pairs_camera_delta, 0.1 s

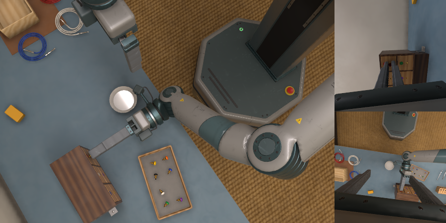R -102 -146 647, 0 21 98, 56 81 -18, 128. L -196 112 866, -83 54 -12, -6 13 99, 10. Camera 1803, 0 -21 -98

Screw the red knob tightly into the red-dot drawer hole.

R: position x=+0 y=+0 z=+0 | L: position x=+0 y=+0 z=+0 rotation rx=+0.2 ry=+0.1 rz=-0.1 grip=-10
